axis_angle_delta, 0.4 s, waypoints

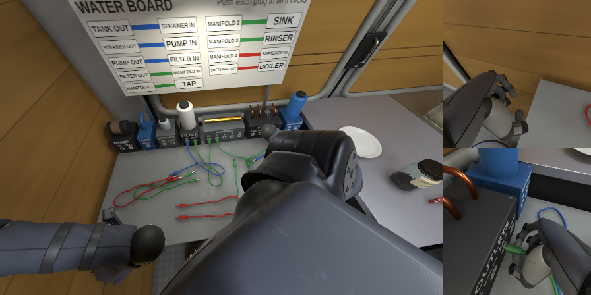R 253 -656 34, 45 -24 -86, -65 -74 -14, 2, tips 17 34 106, 21 58 109, 6 45 63, -10 43 56, -22 42 51. L 339 140 162, 50 0 -87, 0 -100 0, 14, tips 18 -26 106, 17 -67 107, 6 -44 75, -10 -40 66, -21 -39 60. Base. Head -49 54. Camera 96 -55 702, 38 -44 -81, -76 -65 0

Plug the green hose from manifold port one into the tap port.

right position: -1.0 0.9 0.1; rotation: -0.49 -0.55 0.67 0.4; gripper: 0.0; thumb: 0.1 0.9 -0.4; index: -0.1 -1.0 -0.6; middle: 0.0 -0.1 0.9; ring: 0.0 -0.3 0.7; little: 0.1 -0.2 0.7
left position: 0.1 -0.1 0.0; rotation: 0.50 0.86 -0.07 0.1; thumb: 0.0 0.0 0.0; index: 0.0 0.0 0.0; middle: 0.0 0.0 0.0; ring: 0.0 0.0 0.0; little: 0.0 0.0 0.0
base: 0.0 0.0 0.0
